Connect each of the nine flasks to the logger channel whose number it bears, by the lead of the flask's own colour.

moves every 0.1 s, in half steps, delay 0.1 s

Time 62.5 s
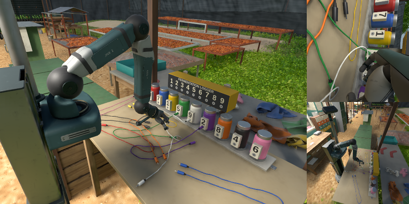C527 R524652466565574485519503598035t515513611i515581612m506544574e488521445

R507530478508512501500
R509528491503504500500
R505516497
hold
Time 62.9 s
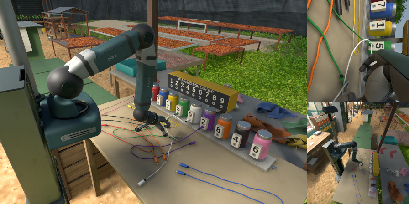C527 R525658463564576485525499597035t515513611i515581612m506544574e491527445

R500500500
hold
R498504501t501505496i501494496
R488522511500496500500t502512496i502488496
R477538519500492500500i501489497
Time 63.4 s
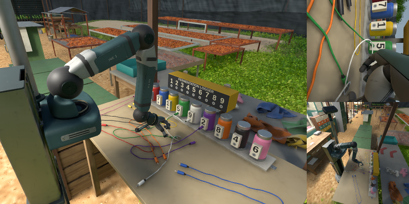C527 R524660464564575486523499597027t516518608i516575609m506544574e492530446

R482528513t501510499
R493510505t500501499i500495499
hold
Rt500498500i500498500
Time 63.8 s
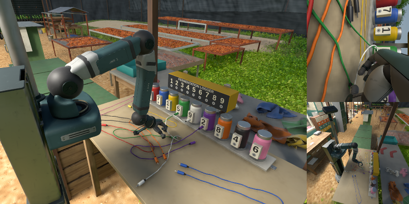C527 R521663465564575487521499598016t517524606i517567608m506544574e492534449

R498500501t500502500
Rt500501500
Rt500504499i501495499m500500499
R500502500t500502500i500499500m500500501
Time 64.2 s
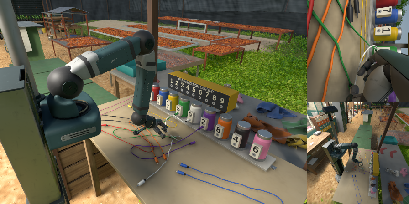C527 R521663466564575487521499598015t517525606i517567608m506544574e491534449

R500516500t501504499i501497498m500500499
R498528501t500501500i499502500m500500501
R498530501
R503526500t500499501
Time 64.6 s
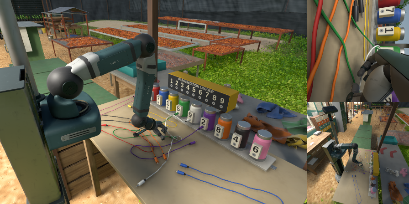C527 R521668466564576487521499598012t517528606i517566607m506544574e493539450

R520514498500502500500
R538504495500506500500
R547500496500508500500
R545500495500506500500
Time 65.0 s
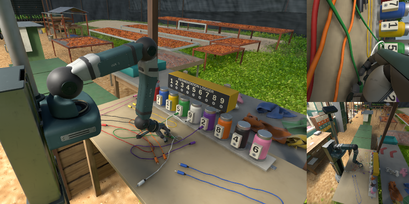C527 R526670465564575485524499597012t517528606i517566607m506544575e494540448

R529500496500504500500t501499500
hold
Rt501498501
hold
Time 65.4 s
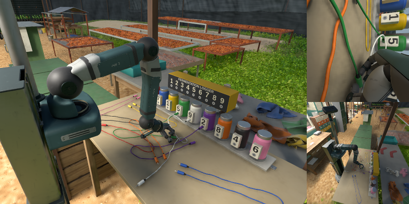C527 R532670465563575483526499596012t517528606i517566607m506544575e496540446

Rt500504501i500495500
R506500501
R511500502500502500500
R510502500t501503500i501495500
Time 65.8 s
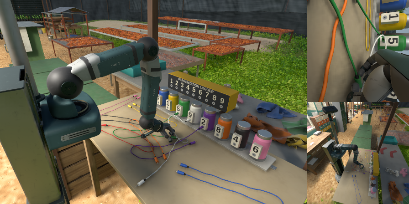C527 R533670465563576483527499596007t517531607i518562608m506544575e496540446

Ri501495500
Rt500502500
Rt500498500i500499500
Rt501508496i501491496m500500498
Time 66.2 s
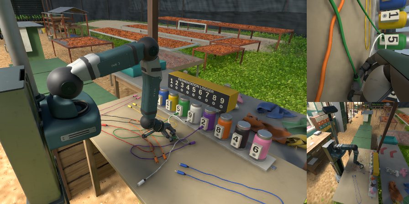C527 R533670465563576483527499596004t517532607i519559608m506544575e496539446

Rt502517491i503484490m500500497
R500502500t503522487i505480486m500500497
Rt503522487i505479486m500500497
Ri505479485m500500497
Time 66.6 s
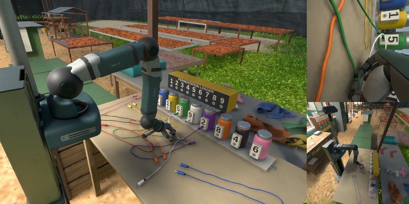C527 R533670465563576483527499596002t518534606i518558608m506544571e496540446

Rt503522486i505478485m500500497
Rm500500497
hold
Rt503523485i505478484m499496496
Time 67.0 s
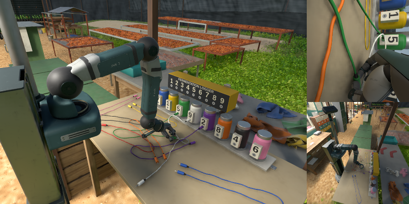C527 R533670465563576483527499596002t518534607i518558608m507544568e496539446

hold
hold
hold
hold
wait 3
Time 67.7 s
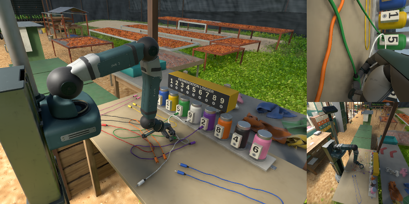C527 R533670465563576483527499596000t518534607i518558609m506540564e496539446

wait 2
R488502504500498500500
R471500508500494500500
R453494514500490500500
R442484514500488500500
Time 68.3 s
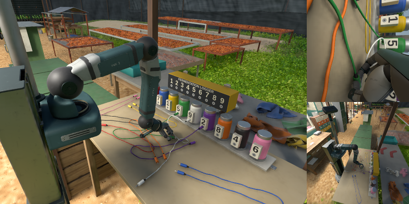C527 R527669466564576485523499597000t518534607i518558609m506540564e494539448

R442460514500488500500
R452434515496486498500
R484414519482480496500
R515408521468472493500
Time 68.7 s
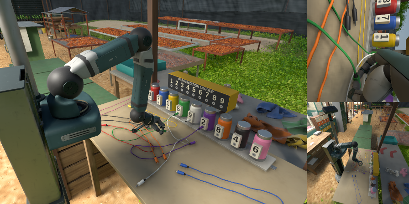C527 R518656470567574489512505599000t518534607i518558609m506540564e486525450

R535412525460466492500
R542420524456464490500
R546424524457462491500
R549424521455460492500
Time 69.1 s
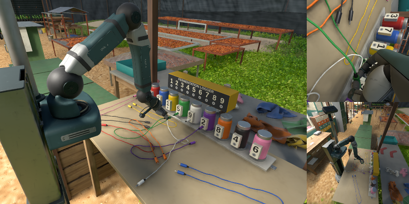C527 R527637475576564486487536592000t518534607i518558609m506540564e477506443

R549420521457458494500
R549420521459458495500
R552424522462458495500
R552432522466460497500
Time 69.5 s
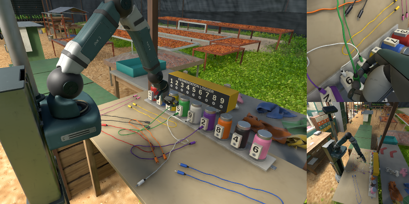C527 R538620481582557493462563568000t518534607i518558609m506540564e471496436

R553448523470466499500
R553468526477472499500
R546496526487484499500
R536518523496494501500
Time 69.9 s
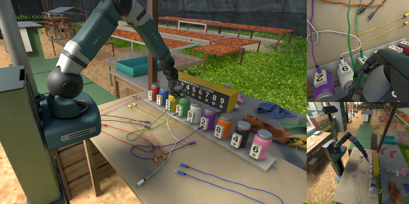C527 R549612487583556501451573548000t519534607i518558609m506540564e473498437

R524524517
R515518511
R507508507
hold
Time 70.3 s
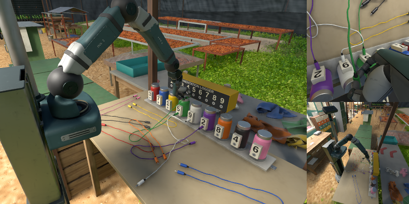C527 R553616490583556501450573547000t519534607i518558609m506540564e476502439

hold
hold
R509498506497498502500
R516496513495498503500
R515498511498500504500
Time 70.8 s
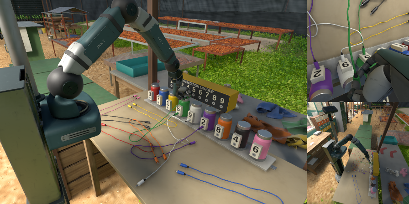C527 R554616490583556501450573546000t519534607i518558609m506540564e476503440

R510500507
R507498507500500500500
R506500505
R506500505
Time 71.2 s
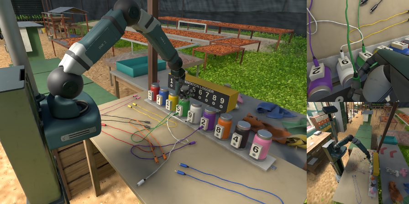C527 R557616492582558500448573545000t519534607i518558609m506540564e478505441

R506500505
hold
hold
R503500500
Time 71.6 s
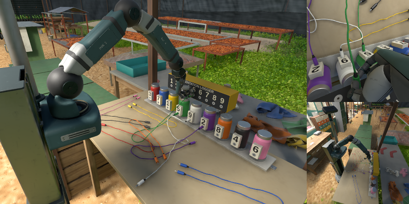C527 R557616493582558500448573545000t519534607i518558609m506540564e478506441

R507500503
R510498507
R513498511
R514498510
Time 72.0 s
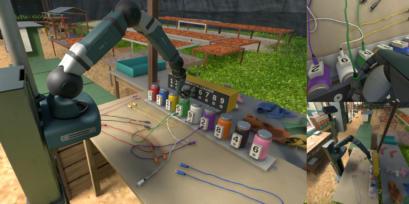C527 R558616494582558500448573545000t520534607i518558609m506540564e479507442

R516498508500500500500
R517498510
R518498512500498500500
R517498510
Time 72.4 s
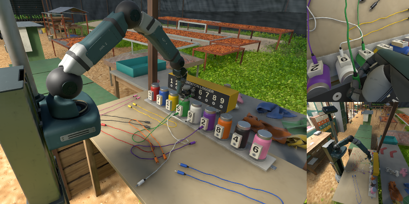C527 R559616495581558500448573544000t521534607i518558608m506540564e480508442

R515496507500500500500
hold
hold
R510496503t499517490i504482489
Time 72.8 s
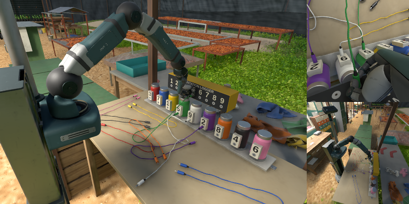C527 R560616495581559500447573543000t522535606i518558608m506540564e480508443

R507498503500500500500t499506497i501493497
R504498502t500499500i500501500
R501498502t500496501i500503500
R496496501t500494501i499505500
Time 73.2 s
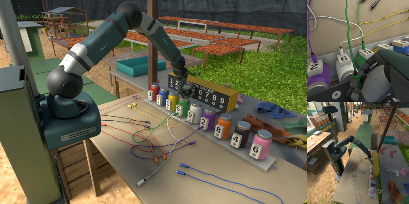C527 R560616495581559501447573543001t522534607i518560609m506540564e480508442

R488492501500498500500t497485500i498516499m500501505
R480486499t496490499i498514499m501502507
R473482500t496493499i499508499m501502507
R462488498503502500500m500502505
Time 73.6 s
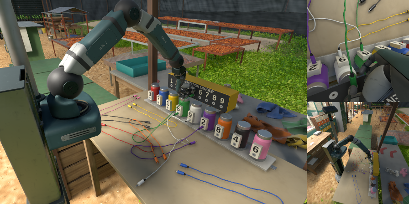C527 R557614496581558501447573543021t519522606i516574608m506541570e478506442

R453498496508508501500i500499500m500502503
R445510495514516502500
R439522494517522503500m500501501
R434534493521528505500
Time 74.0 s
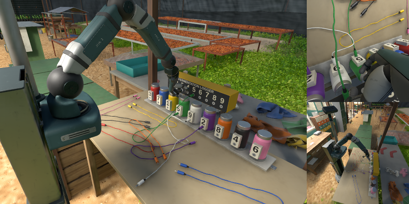C527 R544615494580559498451568555023t517521606i516574608m506543574e472500441

R429542494525532507500
R423550491529536509500
R415554491533538511500
R409558489535540515500
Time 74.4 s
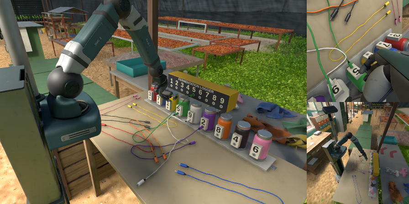C527 R527626492575566491466550580023t517521606i516574608m506544574e469499443

R401562489537540518500
R400564490540540518500
R401564489541538520500
R410560490537532521500
